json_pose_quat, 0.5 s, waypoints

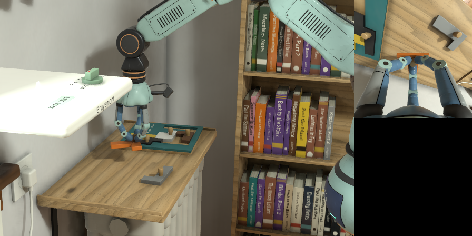R 557 -104 920, 0 0 -100, 32 95 0, 8, tips 0 -12 145, 11 6 145, -10 6 146. Camera 446 1364 1443, 0 -95 -31, -100 0 1
{"arm": {"position": [0.557, -0.104, 0.920], "rotation": [0.002, -0.162, -0.987, 0.000], "gripper": 0.008, "thumb": [0.000, -0.012, 0.145], "index": [0.011, 0.006, 0.145], "middle": [-0.010, 0.006, 0.146]}}

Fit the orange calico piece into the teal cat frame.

{"arm": {"position": [0.512, -0.158, 0.921], "rotation": [0.003, -0.541, -0.841, 0.002], "gripper": 0.000, "thumb": [0.000, 0.000, 0.139], "index": [-0.005, -0.003, 0.135], "middle": [0.006, -0.003, 0.136]}}
